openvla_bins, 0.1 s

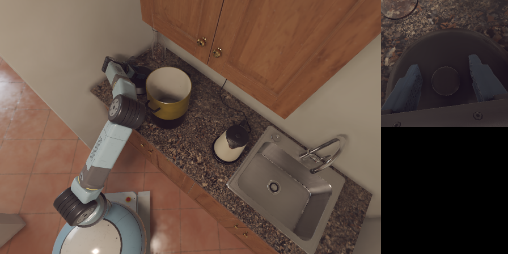R -324 -348 1308, 49 -8 87, 62 73 -28, 66. Camera 1123, 11 -44 -89

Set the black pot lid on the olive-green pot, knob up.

128 128 128 128 128 128 179
